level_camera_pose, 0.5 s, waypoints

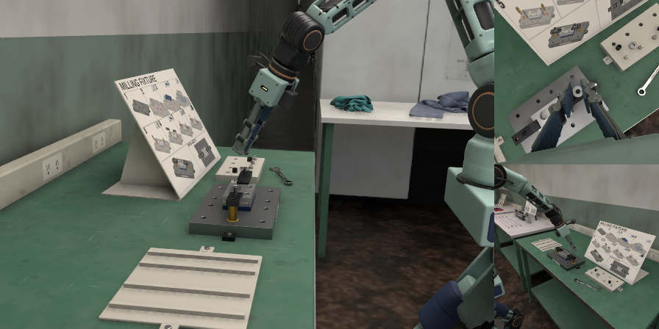R 0 253 1184, -41 88 23, 48 -1 88, 19. Base. Camera 387, 1 25 97, 100 -3 0
R500563546459588523548499588019 B500500500

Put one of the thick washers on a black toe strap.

R497565511456589514530500595011
